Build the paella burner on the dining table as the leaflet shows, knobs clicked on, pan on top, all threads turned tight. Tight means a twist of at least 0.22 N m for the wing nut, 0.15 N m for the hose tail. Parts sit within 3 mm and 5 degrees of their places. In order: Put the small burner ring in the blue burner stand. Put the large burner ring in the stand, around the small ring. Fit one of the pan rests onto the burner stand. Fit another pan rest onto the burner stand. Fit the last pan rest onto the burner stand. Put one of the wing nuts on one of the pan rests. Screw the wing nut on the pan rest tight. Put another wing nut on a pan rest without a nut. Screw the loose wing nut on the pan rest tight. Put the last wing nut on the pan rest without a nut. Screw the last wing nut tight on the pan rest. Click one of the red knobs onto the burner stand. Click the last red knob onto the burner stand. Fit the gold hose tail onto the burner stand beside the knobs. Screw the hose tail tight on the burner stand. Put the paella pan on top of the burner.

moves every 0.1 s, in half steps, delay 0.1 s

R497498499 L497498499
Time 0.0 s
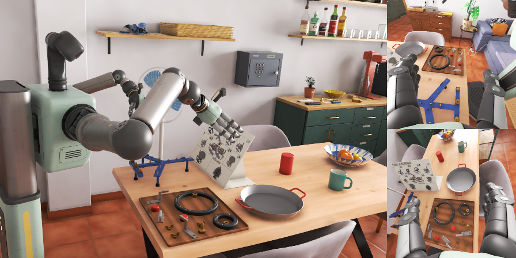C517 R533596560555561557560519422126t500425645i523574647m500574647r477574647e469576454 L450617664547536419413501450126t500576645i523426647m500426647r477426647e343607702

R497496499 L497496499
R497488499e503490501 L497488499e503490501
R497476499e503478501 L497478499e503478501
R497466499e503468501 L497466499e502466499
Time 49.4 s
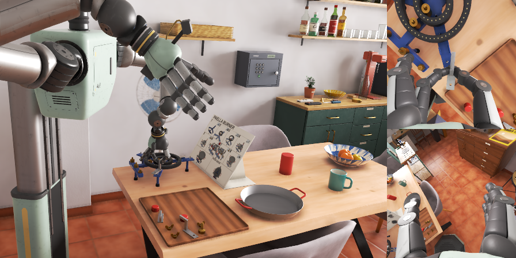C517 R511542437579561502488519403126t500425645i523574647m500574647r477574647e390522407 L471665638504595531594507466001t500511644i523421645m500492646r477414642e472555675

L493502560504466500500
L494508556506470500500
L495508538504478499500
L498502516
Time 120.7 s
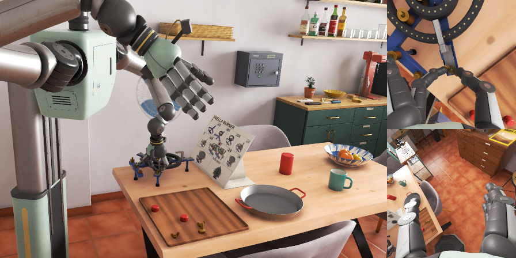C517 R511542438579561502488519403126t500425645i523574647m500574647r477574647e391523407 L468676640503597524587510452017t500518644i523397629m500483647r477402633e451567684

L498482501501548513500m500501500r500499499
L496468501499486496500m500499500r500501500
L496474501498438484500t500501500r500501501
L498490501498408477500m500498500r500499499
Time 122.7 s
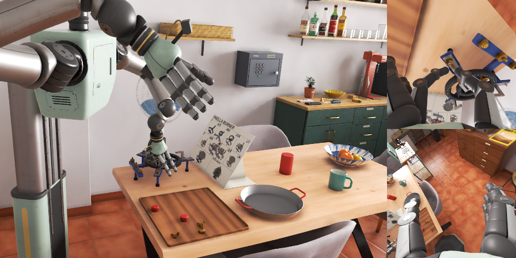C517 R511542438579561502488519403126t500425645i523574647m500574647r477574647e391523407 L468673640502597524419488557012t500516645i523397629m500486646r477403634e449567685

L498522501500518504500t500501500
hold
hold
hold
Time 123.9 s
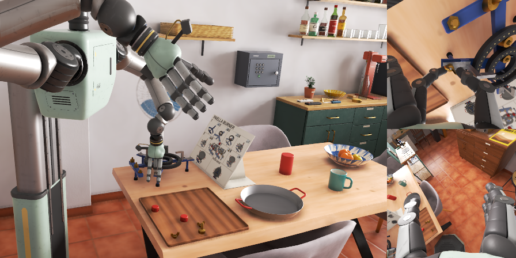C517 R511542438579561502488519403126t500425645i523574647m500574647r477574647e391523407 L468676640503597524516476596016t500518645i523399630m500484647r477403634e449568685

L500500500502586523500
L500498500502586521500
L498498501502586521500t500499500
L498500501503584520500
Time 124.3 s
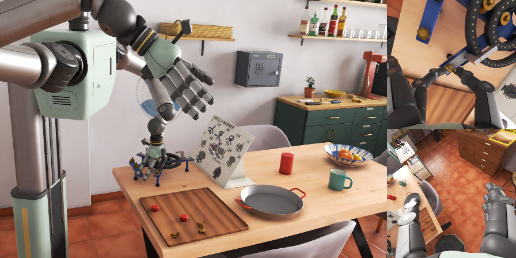C517 R511542438579561502488519403126t500425645i523574647m500574647r477574647e391523407 L468676640502597524574482565016t500518645i523399630m500484647r477403634e451567684

L497500499503574518500
L497500499501562515500t500499499
L497500499501556515500
L498500501501554515500e509496496
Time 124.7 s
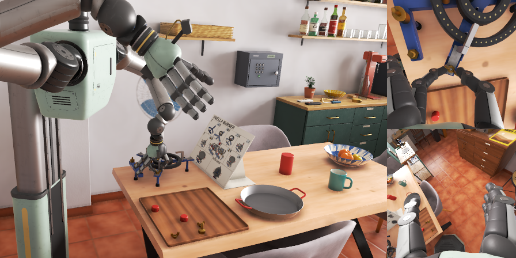C517 R511542438579561502488519403126t500425645i523574647m500574647r477574647e391523407 L468676640502597524599494513017t500518645i523399630m500484647r477403634e451567684

L498500501501554513500
L497500499502554512500t500498500
L497498499503554514500
L498498501501556515500
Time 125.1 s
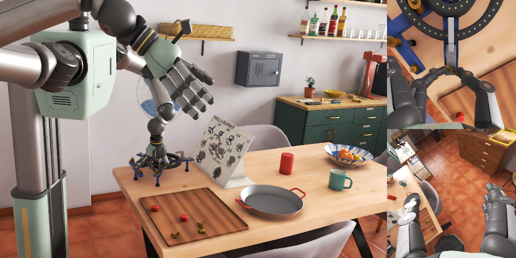C517 R511542438579561502488519403126t500425645i523574647m500574647r477574647e391523407 L468677640502597524597503478017t500518645i523399630m500483647r477403634e452566684

L498500501501554513500
L497500499502554512500m500502499
L497500499503554514500
L496500501501554515500
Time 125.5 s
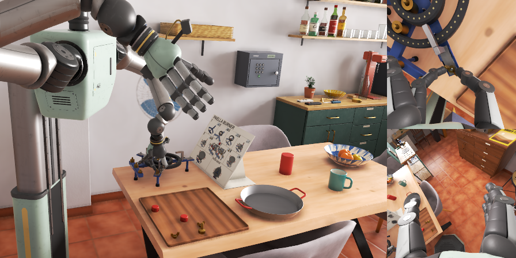C517 R511542438579561502488519403126t500425645i523574647m500574647r477574647e391523407 L468676640503597524580513441017t500517645i523399630m500483647r477403634e452566684

L496500501501554515500m500503499
L496500501502554512500
L496500501502556512500m500504499
L496500501503554514500
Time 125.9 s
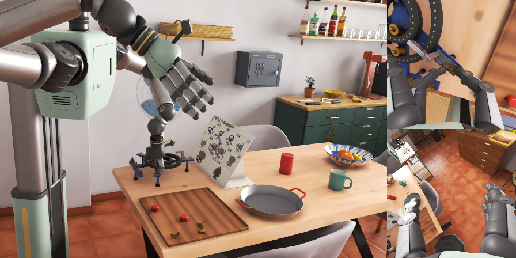C517 R511542437579561502488519403126t500425645i523574647m500574647r477574647e391523407 L468676640503597524548520415018t500518645i523399630m500482647r477403634e453566684

L496500501502540512500m500505498e512496498
L498500501501528508500
L496500501501520504500m500506498
L498498501499496498500
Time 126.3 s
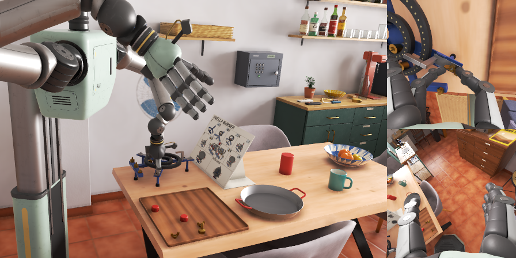C517 R511542438579561502488519403126t500425645i523574647m500574647r477574647e391523407 L468676640502597524522523405018t500518645i523399630m500482647r477403634e454565684

hold
Lm500507497
hold
Lm500507497
L498500501501504502500
L498500501501512504500
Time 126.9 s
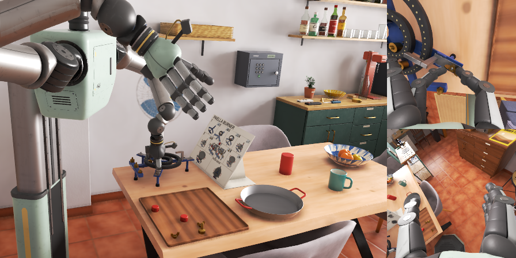C517 R511542438579561502488519403126t500425645i523574647m500574647r477574647e391523407 L468676640502597523526522406017t500518645i523399630m500483647r477403634e453565684

L498498501501520504500m500507497
L498498501501516502500m500508497
L498500501
hold
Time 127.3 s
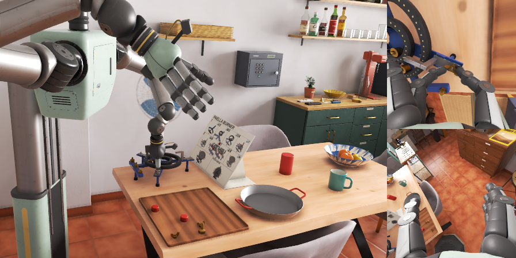C517 R511542438579561502488519403126t500425645i523574647m500574647r477574647e391523407 L468676640502597524517523404018t500518645i523399630m500482647r477403634e453565684

Lm500509497
L498500501500500500500t500500499m500506497
L498500501501486497500
L499494498500476494500
L503474492498480494500t500501500
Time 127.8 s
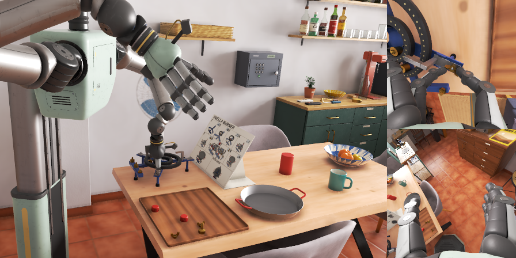C517 R511542438579561502488519403126t500425645i523574647m500574647r477574647e391523407 L468676640502597524522523405018t500519645i523399630m500483646r477403634e454565684

L511460483498484494500m500504498
L524468463496480495500m500501500
L537484445492472495500m500495502
L542494441491468493500
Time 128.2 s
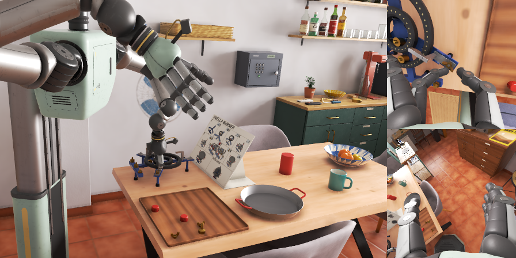C517 R511541438579561502488519403126t500425645i523574647m500574647r477574647e391523407 L471671636502598522538519410014t500519645i523399630m500487644r477403634e456564683

L542498441491466493500e545516468
L539500440491466493500m500498501e553506465
L539498440491468493500e550504464
L541498439489466494500e540510465
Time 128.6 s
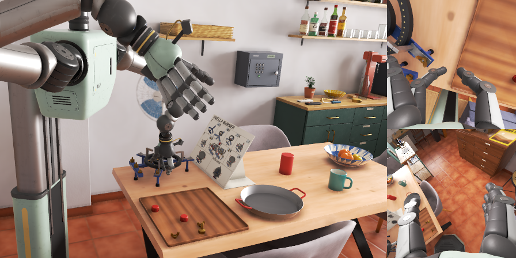C517 R511542438579561502488519403126t500425645i523574647m500574647r477574647e391523407 L481670621503599515563510423019t500520645i523399630m500482646r477403634e469568674

L541500439490466495500e542506465
L539502440490468495500e545500461
L541502439490466495500t500499500m500502500r500494495
L540504442490466495500t500498499i500499499m500505498
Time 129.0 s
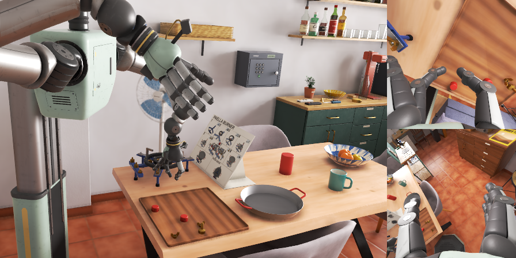C517 R511542437579561502488519403126t500425645i523574647m500574647r477574647e391523407 L491671607504600508581502441020t500520645i523399630m500482647r477403634e478569666

L540504442490466495500t500490497i500501501m500516494r500497498
L539504440489466498500t500499500i500499499m500502500r500497497
L539504440489466498500t500494498i500500499m500509497r500501500
L540506442489468498500t500503502i500498498m500492503r500498498
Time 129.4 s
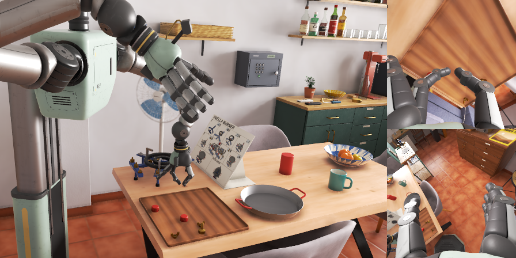C517 R511542437579561502488519403126t500425645i523574647m500574647r477574647e391523407 L499672595504600503592497461005t500515643i523400631m500492644r477399631e482572659

L540508442489468498500i500496497
L540508442489466500500i500497498
L540510442489466500500i500497497m500497501
L540512442489466500500i500499499
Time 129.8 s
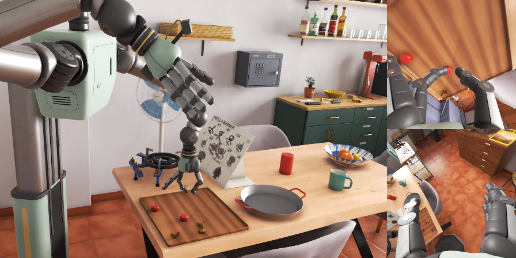C517 R511542437579561502488519403126t500425645i523574647m500574647r477574647e391523407 L508674582505600496599495486014t500517645i523398630m500485646r477397629e486576651

L539514445489468500500i500498498
L537518445488468502500
L537526445488466502500
L532536456490466502500
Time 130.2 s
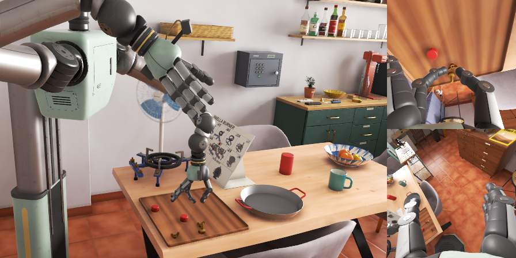C517 R511542437579561502488519403126t500425645i523574647m500574647r477574647e391523407 L517677568505599490599496512015t500517645i523399631m500484646r477397629e489581641

L523540465489460504500
L513524482490434508500
L501508497492406512500
L497500503490394514500
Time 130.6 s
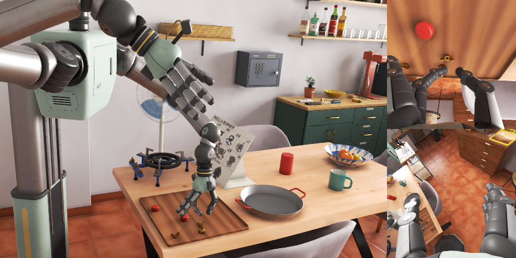C517 R511542437579561502488519403126t500425645i523574647m500574647r477574647e391523407 L523685560506599485583503556015t500517645i523399631m500484646r477397629e487589634

L498498505491394516500e482524498
L499498503492394518500
L500498500491392516500
L499500503493394515500
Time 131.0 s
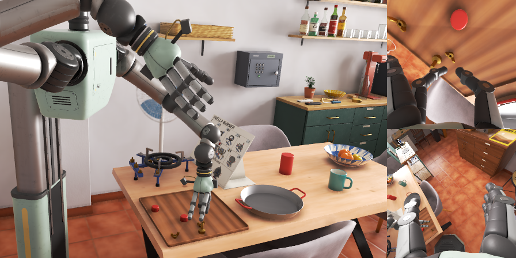C517 R511542437579561502488519403126t500425645i523574647m500574647r477574647e391523407 L523684560506599484527513595015t500517645i523399631m500484646r477397629e483593634

L497498503493404515500
L497498503495444508500
L499500503499480503500
hold
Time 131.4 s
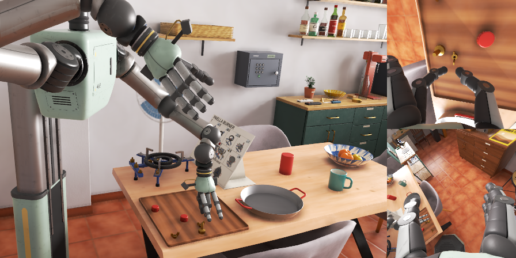C517 R511542437579561502488519403126t500425645i523574647m500574647r477574647e391523407 L523685560507599484462517591015t500517645i523399631m500484646r477397629e479598633

L498498501
L498502501
L496518501499496498500
L496532500497490499500
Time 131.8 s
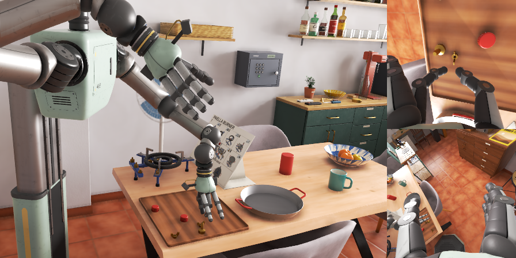C517 R511542437579561502488519403126t500425645i523574647m500574647r477574647e391523407 L523685560507599485461517590015t500517645i523399631m500484646r477397629e479598633

L496532501
L499526503
L500520500
L498516501t500498500i500498498m500502500
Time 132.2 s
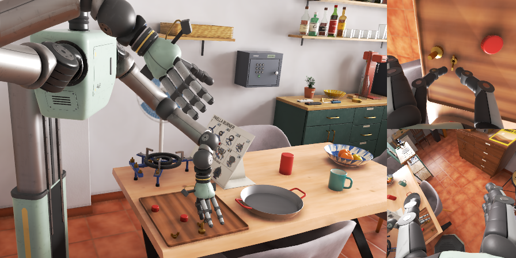C517 R511542437579561502488519403126t500425645i523574647m500574647r477574647e391523407 L522692560508598484457518588015t500517645i523399631m500484646r477397629e477601632

L498510501t500495500m500505500
L497506503t500495500
Lt500495500m500505500
Lt500495500m500505500
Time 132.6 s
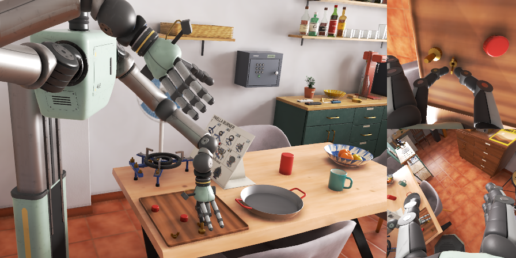C517 R511542437579561502488519403126t500425645i523574647m500574647r477574647e391523407 L522694560508598484457518588008t500514645i523400631m500488647r477397629e477602631

Lt500495500m500505500
Lt500495500m500505500
Lt500492496i500498498m500512494r500501501
Lt500479487i500501501m500532478r500505505
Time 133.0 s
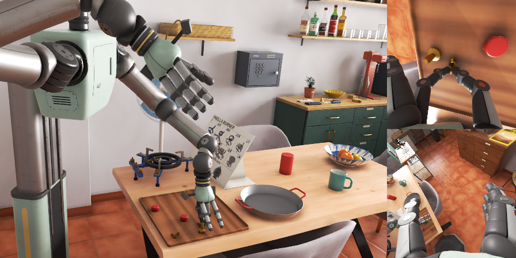C517 R511542437579561502488519403126t500425645i523574647m500574647r477574647e391523407 L522694560508598484457518588000t500510646i523400631m500492647r477397629e477602631

Lt500468477i500504503m500546460r500506505
Lt500466474i500506505m500547456r500506505
Lt500467476i500507505m500547457r500506505
Li500506505r500506505
